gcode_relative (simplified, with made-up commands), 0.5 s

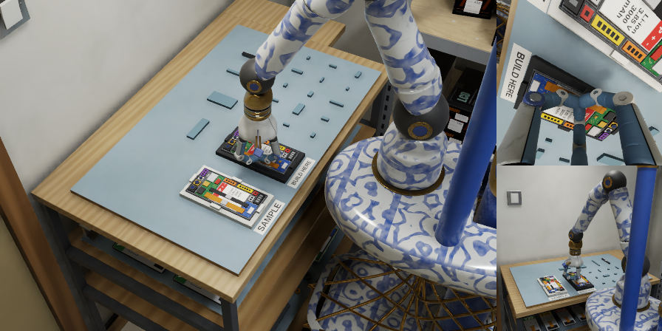R 391 77 31, 1 1 -100, 99 -11 1, 0, tips 0 -7 130, 6 3 131, -6 4 130. Base. Camera -28 999 1120, 29 -61 -74, -91 -40 -3

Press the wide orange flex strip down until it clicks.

G91 G1 X1.2 Y-0.6 Z19.8 A0.0 B0.0 C0.0 S32.9
M100 (thumb) 0.0 -22.3 4.3
M100 (index) 22.7 12.4 6.3
M100 (middle) -22.1 12.8 6.8
